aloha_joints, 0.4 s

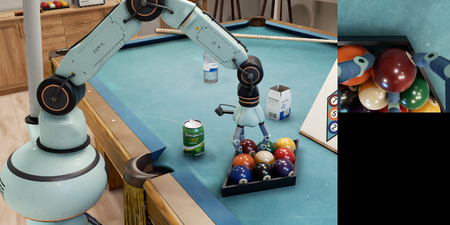R joints 31 35 90 6 47 -49, 460 -280 57, 1 0 -100, 97 25 1, 58, tips 0 -37 146, 33 18 146, -31 18 147. Torso joints 269. Base. Camera -173 -1098 664, 37 83 -42, 90 -43 -6
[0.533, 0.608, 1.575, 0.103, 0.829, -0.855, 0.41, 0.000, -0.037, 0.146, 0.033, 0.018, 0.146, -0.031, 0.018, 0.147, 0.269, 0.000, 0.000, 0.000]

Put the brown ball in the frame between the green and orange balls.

[0.533, 0.607, 1.579, 0.104, 0.825, -0.855, 0.31, 0.000, -0.035, 0.146, 0.030, 0.016, 0.146, -0.029, 0.016, 0.146, 0.269, 0.000, 0.000, 0.000]
